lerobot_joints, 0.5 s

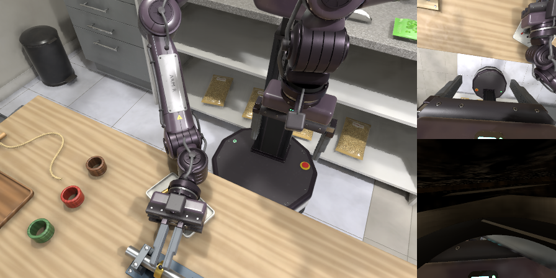R joints 64 12 -121 50 43 -35 -89, 754 -46 67, 98 19 -1, -19 98 0, 13. L joints 110 24 -108 97 -79 17 161, 485 86 173, 0 0 -100, 0 -100 0, 110. Torso joints 760. Camera 869 102 610, -58 -27 -77, -42 91 0
{"right_j1.pos": 63.9, "right_j2.pos": 12.1, "right_j3.pos": -121.0, "right_j4.pos": 50.1, "right_j5.pos": 42.7, "right_j6.pos": -34.7, "right_j7.pos": -88.6, "right_grip.pos": 11, "left_j1.pos": 110.4, "left_j2.pos": 24.5, "left_j3.pos": -107.7, "left_j4.pos": 97.0, "left_j5.pos": -78.8, "left_j6.pos": 17.0, "left_j7.pos": 161.3, "left_grip.pos": 100, "t1.pos": 759.9}

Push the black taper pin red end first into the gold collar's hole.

{"right_j1.pos": 67.5, "right_j2.pos": 16.4, "right_j3.pos": -121.9, "right_j4.pos": 60.0, "right_j5.pos": 44.3, "right_j6.pos": -38.3, "right_j7.pos": -92.0, "right_grip.pos": 40, "left_j1.pos": 110.3, "left_j2.pos": 24.5, "left_j3.pos": -107.7, "left_j4.pos": 97.0, "left_j5.pos": -78.8, "left_j6.pos": 17.0, "left_j7.pos": 161.3, "left_grip.pos": 100, "t1.pos": 759.9}
